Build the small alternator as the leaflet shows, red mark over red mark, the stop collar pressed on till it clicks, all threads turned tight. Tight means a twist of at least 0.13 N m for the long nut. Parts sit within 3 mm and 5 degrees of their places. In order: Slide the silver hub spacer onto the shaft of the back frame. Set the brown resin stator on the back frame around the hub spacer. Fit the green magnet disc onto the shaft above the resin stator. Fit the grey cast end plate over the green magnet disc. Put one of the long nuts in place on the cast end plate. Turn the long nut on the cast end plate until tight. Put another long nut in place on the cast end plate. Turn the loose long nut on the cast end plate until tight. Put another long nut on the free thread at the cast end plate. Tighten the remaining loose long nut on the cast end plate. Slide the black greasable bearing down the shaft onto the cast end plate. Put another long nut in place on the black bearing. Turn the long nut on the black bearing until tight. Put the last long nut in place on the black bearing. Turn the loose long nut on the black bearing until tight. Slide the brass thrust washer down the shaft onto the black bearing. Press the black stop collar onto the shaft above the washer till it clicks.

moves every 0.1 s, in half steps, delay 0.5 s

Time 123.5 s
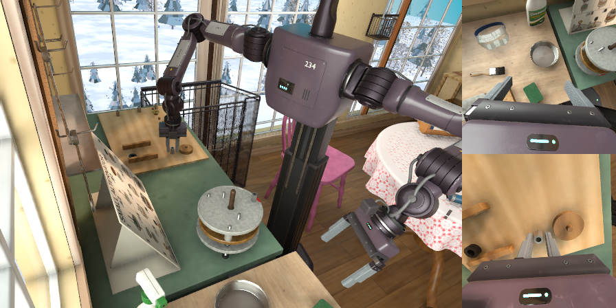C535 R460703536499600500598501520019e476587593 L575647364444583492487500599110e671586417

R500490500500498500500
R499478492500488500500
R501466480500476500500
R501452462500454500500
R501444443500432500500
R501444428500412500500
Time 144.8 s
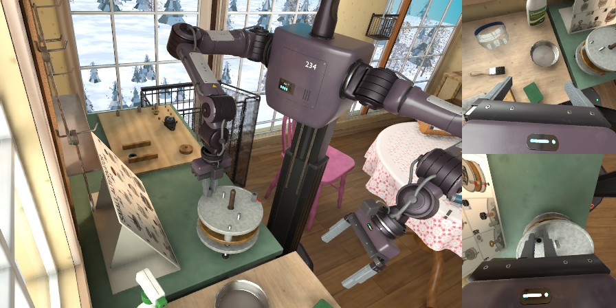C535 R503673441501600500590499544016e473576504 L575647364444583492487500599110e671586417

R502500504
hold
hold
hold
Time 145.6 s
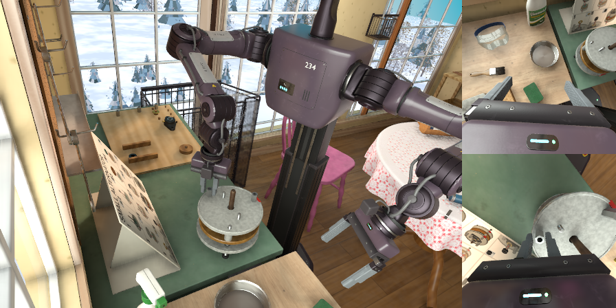C535 R502673441500600499596499472026e473576504 L575647364444583492487500599110e671586417

R500498503500402500500e513472488
R502498504502386501500
R502498504499386502500
R500498503500386500500
R499498504500386500500e519466487
R499498504499386502500
R500498503499386502500
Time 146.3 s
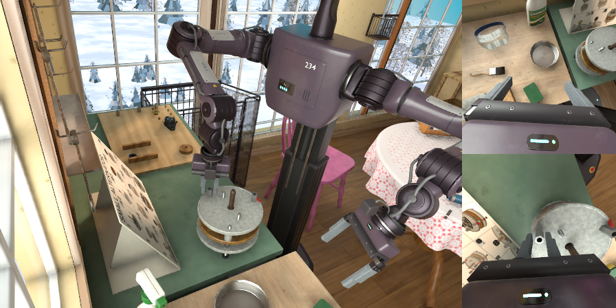C535 R502673441501600500600499508026e474573504 L575647364444583492487500599110e671586417

R500500503500384500500
R500500503500384500500
R499498504500386500500e511488493
R499498504500386500500e503500497
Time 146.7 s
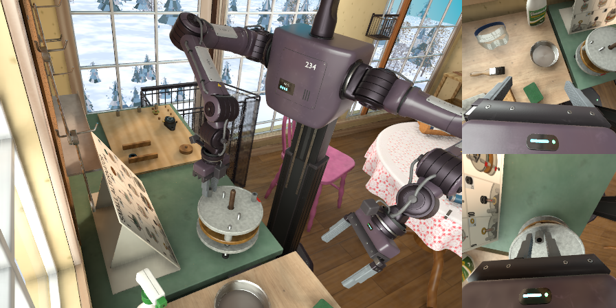C535 R503673441500600500558500581026e477566502 L575647364444583492487500599110e671586417

R500498503500386500500e498506499
R500498503500386500500e500504497
R500498503500386500500e503500497
R500500503500386500500e503500497
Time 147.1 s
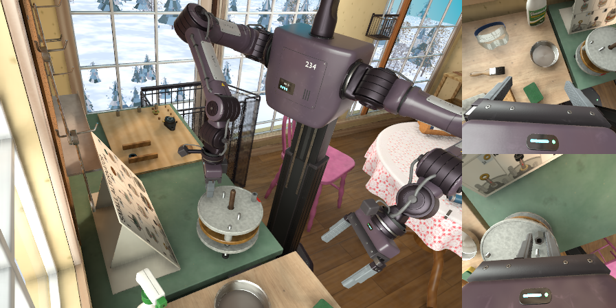C535 R503673441500600500474500597026e481560500 L575647364444583492487500599110e671586417

R500500503500386500500e504500495
R500498503500386500500e503500497
R500498503500384500500e500504497
R500498503500384500500e503500497
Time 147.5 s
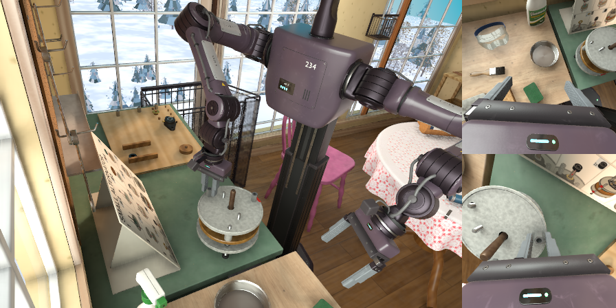C535 R503673441500600500410500543026e481560500 L575647364444583492487500599110e671586417

R499498504500386500500e504500495
R500498503501386498500e500506497
R500500503501386498500
R499500504500394500474
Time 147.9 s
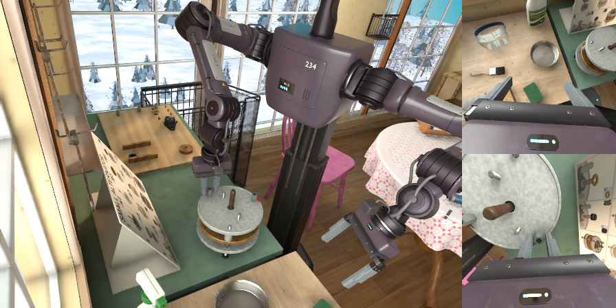C535 R503673441500600500409500459026e481560500 L575647364444583492487500599110e671586417

R502498504500434500500
R500498503500476500500
hold
hold
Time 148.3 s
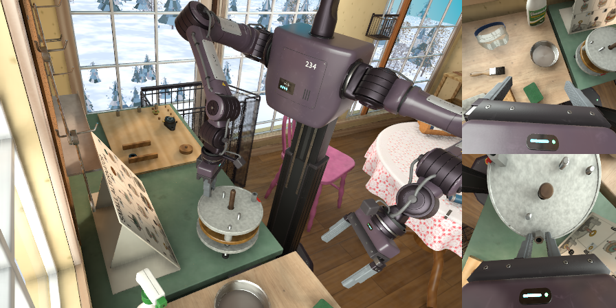C535 R503673441500600500473500404026e481560500 L575647364444583492487500599110e671586417

hold
hold
hold
R500498503498550499500
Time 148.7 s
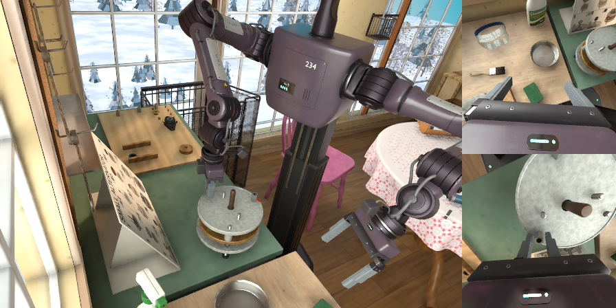C535 R503673441500600501525501403021e484556499 L575647364444583492487500599110e671586417

R500498503498598499500
R500498503500614500500
R499498502500614500500
R499498502499614502500
R499498502499614502500
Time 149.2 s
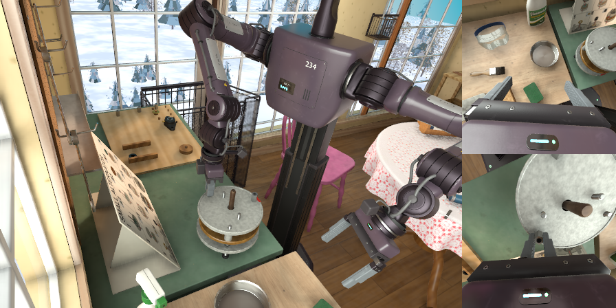C535 R503673441500600501520501402016e484557499 L575647364444583492487500599110e671586417

R499498502500616500500
R499498502499614502500
R497498503499614502500
R497498503499614502500e493528502
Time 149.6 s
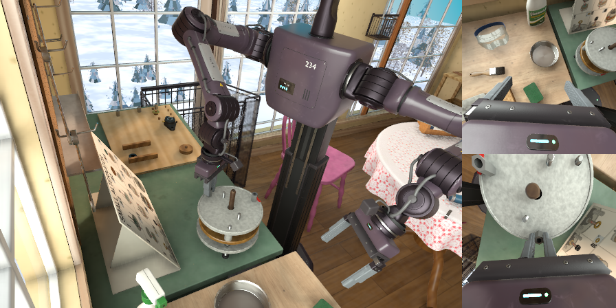C535 R503673441500600501439501421016e479563501 L575647364444583492487500599110e671586417

R497498503499614502500
R497498503499616502500e501506498
R497498503499616502500
R497498503500614500500e504498495
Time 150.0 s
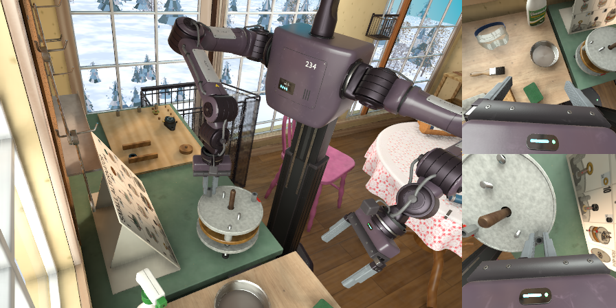C535 R503673441500600500400500496016e475571503 L575647364444583492487500599110e671586417

R497498503500614500500e505494494
R497498503502614501500e508494491
R497498503502614501500e501506496
R497498503500614500500e502502494
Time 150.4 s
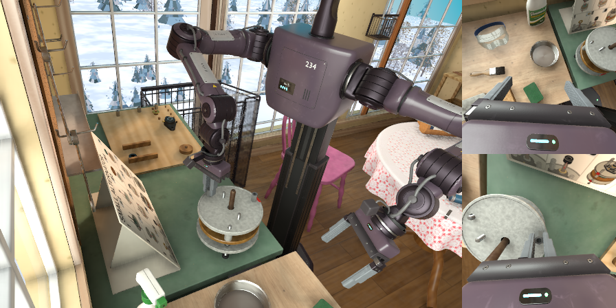C535 R503673441500600500433500574016e474576504 L575647364444583492487500599110e671586417

R497498503502614501500e504502493
R499498504502614501500e506496492
R499498504500616500500e505496494
R499498504500616500500e505498494
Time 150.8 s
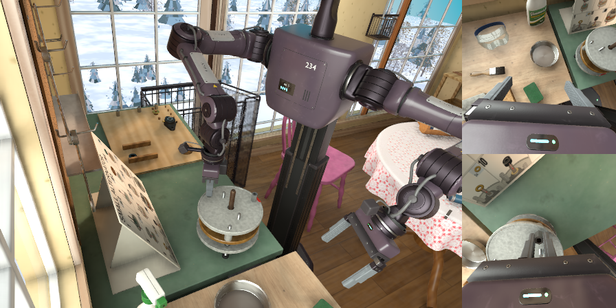C535 R503673441500600500513500599016e474576504 L575647364444583492487500599110e671586417

R499498504500614500500e505498494
R499498504500606500510e505498494
R499498504500566500500
hold
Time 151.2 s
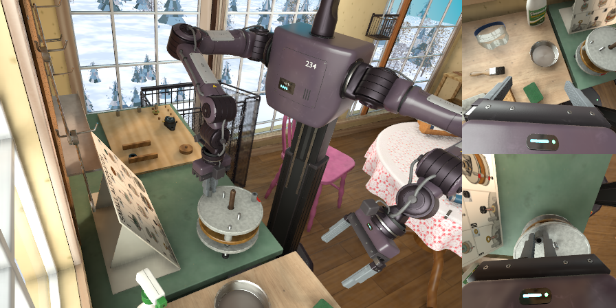C535 R503673441500600500585500553016e473576504 L575647364444583492487500599110e671585417

hold
hold
hold
hold
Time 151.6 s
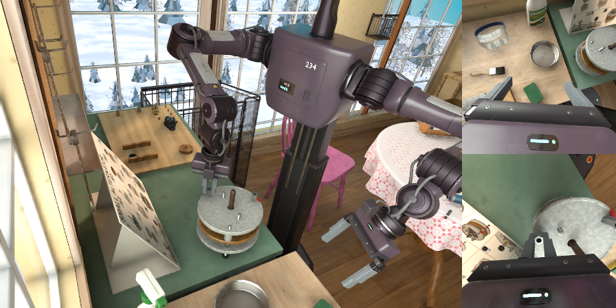C535 R503673441500600500597500476016e474576504 L575647364444583492487500599110e671586417

R503500503500500500500
hold
hold
hold
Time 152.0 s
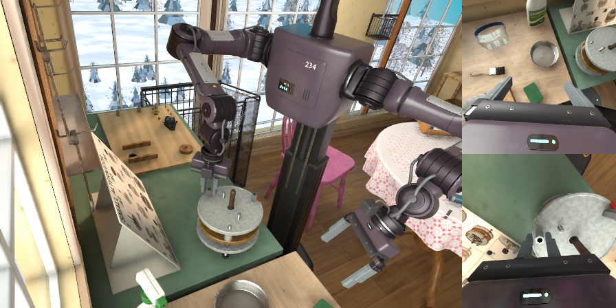C535 R502673442500600500596500472026e474576504 L575647364444583492487500599110e671586417

R499498504500452500500
R499498504500402500500e511474491
R500498503500386500500
R500498503500386500500
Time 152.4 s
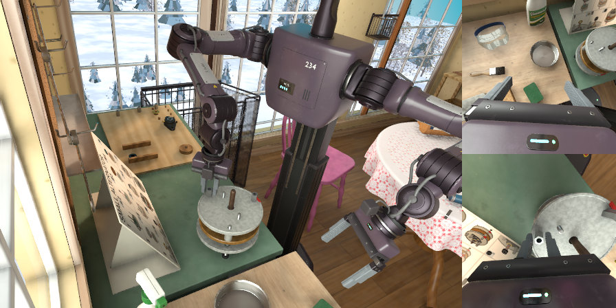C535 R503673441500600500596500472026e474576504 L575647364444583492487500599110e671586417

R500500503501386498500e516472487
R499498502500386500500
R499498502500386500500e520466488
R500498506500386500500
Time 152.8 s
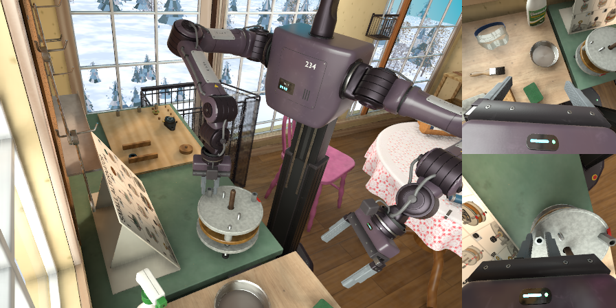C535 R502673442500600500598500519026e474573503 L575647364444583492487500599110e671586417

R499498504500386500500
R500498503500384500500e513484490
R500498503500384500500e507494495
R500500503500386500500e504500495
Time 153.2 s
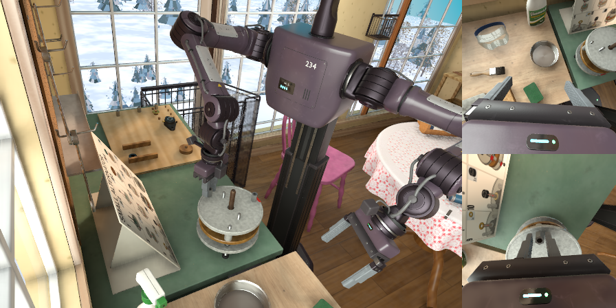C535 R503673441500600500549500587026e477567502 L575647364444583492487500599110e671586417

R500500503500386500500e500504497
R500498503498386499500e498504499
R499498504500386500500e504496498
R499498504500386500500e504502495
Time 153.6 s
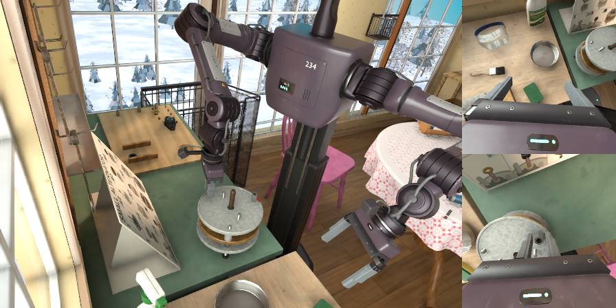C535 R502673441500600501464499593026e481561500 L575647364444583492487500599110e671586417

R500498503500386500500e501506496
R500500503500386500500e504500495
R500500503500384500500e503502497
R500498503500384500500e500506497
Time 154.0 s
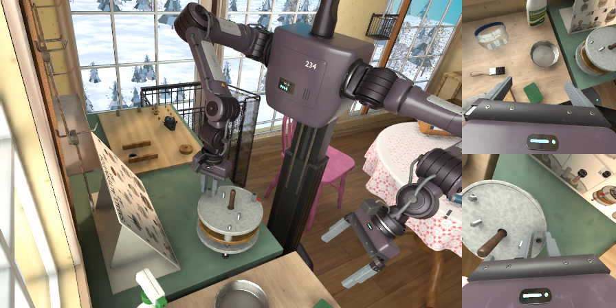C535 R502673441500600500406500533026e481560500 L575647364444583492487500599110e671586417

R500498503500386500500e503500497
R500498503500386500500e503500497
R500498503500386500500
R500498503501394498474
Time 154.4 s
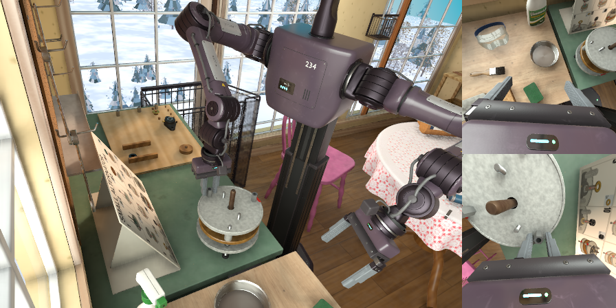C535 R502673442499600500414500449026e481560500 L575647364444583492487500599110e671586417

R500498503500434500500
R500498503500476500500
R499500504
hold
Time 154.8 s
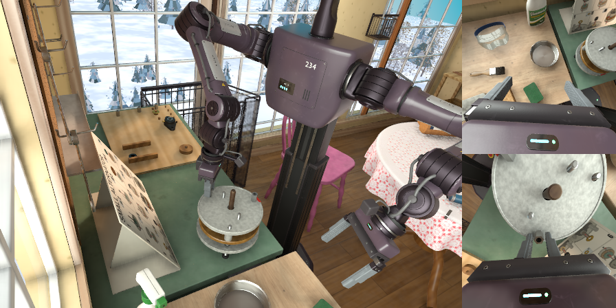C535 R503673441500600500484500401026e481560500 L575647364444583492487500599110e671586417

hold
hold
hold
R499500502498548499500
